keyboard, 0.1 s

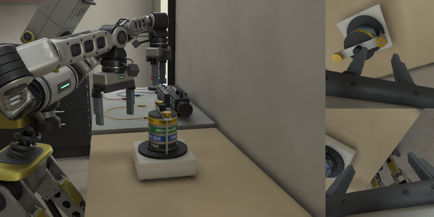R -128 245 851, 0 100 0, -57 0 -82, 110. L -14 206 1174, 1 100 -1, 41 0 91, 50. Base. Camera 1298, 0 26 97, 100 0 0

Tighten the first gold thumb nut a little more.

L> f6 q9
